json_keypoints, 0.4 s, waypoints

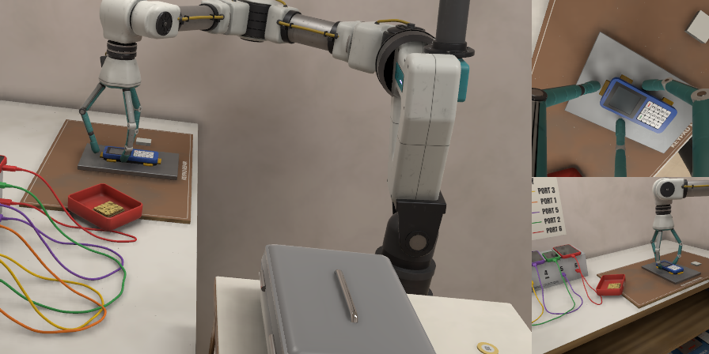R 630 -133 37, -2 -1 -100, -99 -12 2, 69, tips 0 -40 199, 37 21 199, -35 21 199. Base. Camera 305 1325 597, 0 -93 -36, -99 -6 15
{"arm": {"points": [632.6, -132.3, 157.0, 674.6, -127.4, 36.2, 586.1, -138.5, 37.9], "thumb": [0.0, -39.8, 199.4], "index": [36.7, 21.3, 199.2], "middle": [-35.2, 20.6, 199.3]}, "base": [0.0, 0.0, 0.000]}

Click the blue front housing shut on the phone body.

{"arm": {"points": [630.1, -132.7, 173.1, 674.3, -126.9, 53.0, 585.5, -138.0, 53.2], "thumb": [0.0, -40.8, 199.4], "index": [36.1, 20.3, 199.2], "middle": [-35.6, 20.8, 199.4]}, "base": [0.0, -0.1, 0.000]}
